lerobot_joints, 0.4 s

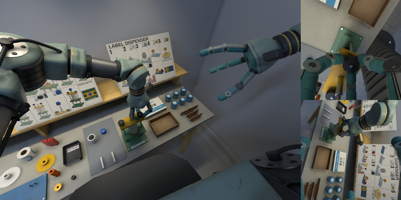R joints 27 126 -31 124 -23 56 146, 338 -329 1272, 38 71 -60, 90 -15 40, 142, tips 0 -82 147, 71 41 147, -71 41 147. L joints 105 -5 -116 88 -93 76 -51, 445 -99 1021, 0 0 -100, -42 -91 0, 27, tips 0 22 147, 18 -11 147, -19 -10 146. Torso joints 464. Base. Camera 100 -31 1499, 64 -23 -74, -34 -94 0
{"right_j1.pos": 26.6, "right_j2.pos": 125.8, "right_j3.pos": -31.1, "right_j4.pos": 123.6, "right_j5.pos": -22.6, "right_j6.pos": 56.3, "right_j7.pos": 146.1, "right_grip.pos": 100, "right_thumb_x.pos": 0.0, "right_thumb_y.pos": -81.8, "right_thumb_z.pos": 146.7, "right_index_x.pos": 70.7, "right_index_y.pos": 40.7, "right_index_z.pos": 146.7, "right_middle_x.pos": -70.7, "right_middle_y.pos": 40.7, "right_middle_z.pos": 146.7, "left_j1.pos": 105.1, "left_j2.pos": -5.3, "left_j3.pos": -115.8, "left_j4.pos": 87.5, "left_j5.pos": -93.4, "left_j6.pos": 75.9, "left_j7.pos": -51.0, "left_grip.pos": 19, "left_thumb_x.pos": 0.0, "left_thumb_y.pos": 22.2, "left_thumb_z.pos": 146.8, "left_index_x.pos": 18.2, "left_index_y.pos": -10.9, "left_index_z.pos": 146.8, "left_middle_x.pos": -19.3, "left_middle_y.pos": -10.1, "left_middle_z.pos": 146.4, "t1.pos": 463.8, "forward.pos": 0.0, "left.pos": 0.0, "turn_left.pos": 0.0}

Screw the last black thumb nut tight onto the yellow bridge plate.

{"right_j1.pos": 26.6, "right_j2.pos": 125.7, "right_j3.pos": -31.1, "right_j4.pos": 123.5, "right_j5.pos": -22.6, "right_j6.pos": 56.4, "right_j7.pos": 146.1, "right_grip.pos": 100, "right_thumb_x.pos": 0.0, "right_thumb_y.pos": -81.8, "right_thumb_z.pos": 146.7, "right_index_x.pos": 70.7, "right_index_y.pos": 40.7, "right_index_z.pos": 146.8, "right_middle_x.pos": -70.7, "right_middle_y.pos": 40.7, "right_middle_z.pos": 146.8, "left_j1.pos": 104.3, "left_j2.pos": -5.1, "left_j3.pos": -114.8, "left_j4.pos": 87.3, "left_j5.pos": -94.7, "left_j6.pos": 77.1, "left_j7.pos": 2.9, "left_grip.pos": 21, "left_thumb_x.pos": 0.0, "left_thumb_y.pos": 22.5, "left_thumb_z.pos": 146.5, "left_index_x.pos": 19.4, "left_index_y.pos": -11.6, "left_index_z.pos": 146.7, "left_middle_x.pos": -20.2, "left_middle_y.pos": -10.5, "left_middle_z.pos": 146.2, "t1.pos": 463.8, "forward.pos": 0.1, "left.pos": -0.1, "turn_left.pos": 0.0}
